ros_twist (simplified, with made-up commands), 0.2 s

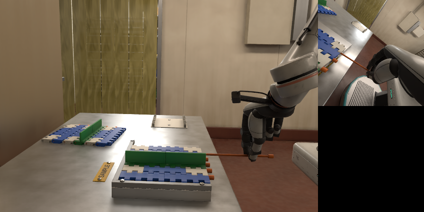R 386 111 40, 0 -18 -98, 1 -98 18, 3, tips 22 56 175, 31 80 176, 8 80 176, -14 57 94, -30 56 84. Base. Camera 612 892 315, 4 -98 -19, -100 -4 2

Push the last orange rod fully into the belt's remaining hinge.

twist: {linear: {x: 0.069, y: 0.001, z: -0.002}, angular: {x: 0.00, y: 0.00, z: 0.00}}
gripper: {position: 0.000}
thumb: {thumb_x: 0.000, thumb_y: 0.000, thumb_z: 0.000}
index: {index_x: 0.000, index_y: 0.000, index_z: 0.000}
middle: {middle_x: 0.000, middle_y: 0.000, middle_z: 0.000}
ring: {ring_x: 0.000, ring_y: 0.000, ring_z: 0.000}
little: {little_x: 0.000, little_y: 0.000, little_z: 0.000}
cmd_vel: {linear: {x: 0.000, y: 0.000}, angular: {z: 0.00}}
